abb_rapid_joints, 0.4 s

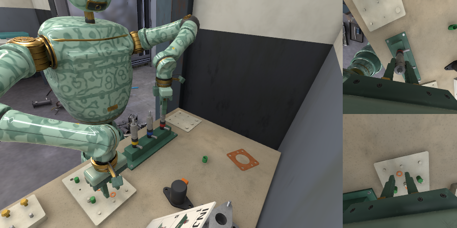R joints 91 45 -104 94 -121 85 -155, 506 -254 43, 0 0 -100, 1 -100 0, 28. L joints 122 24 -120 114 125 -76 158, 418 91 162, 0 1 -100, 82 -58 0, 25. Torso joints 306. Base. Camera 843 -406 543, -52 68 -52, 77 63 6
T_ROB_R: MoveAbsJ [90.9,45.4,-103.8,93.7,-121.3,84.8,-154.8], vmax, fine, tool0;
T_ROB_R: g_MoveTo 28.0;
T_ROB_L: MoveAbsJ [121.7,23.9,-119.5,113.7,124.7,-76.4,157.5], vmax, fine, tool0;
T_ROB_L: g_MoveTo 24.6;
Set_torso [305.8];
Set_base [0.0,0.0,0.0];

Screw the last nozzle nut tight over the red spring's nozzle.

T_ROB_L: MoveAbsJ [121.5,24.0,-119.7,113.7,124.3,-76.2,157.5], vmax, fine, tool0;
T_ROB_L: g_MoveTo 19.6;
Set_base [0.0,0.1,0.0];
